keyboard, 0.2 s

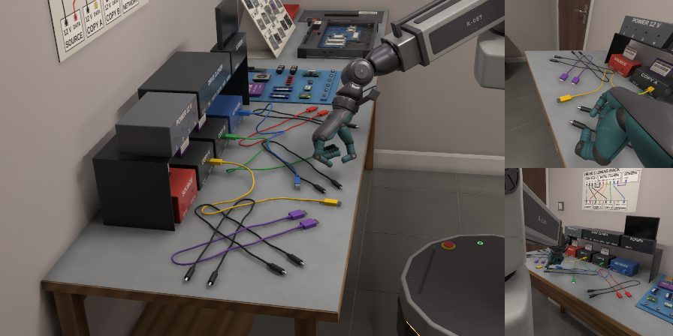R 171 734 1417, 19 91 -36, -92 4 -39, 9, tips 17 28 104, 17 68 105, 6 36 86, -9 32 79, -18 32 70. Base. Camera 777, -2 46 89, 100 4 0

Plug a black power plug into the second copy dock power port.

> d2 f14 s1 q1
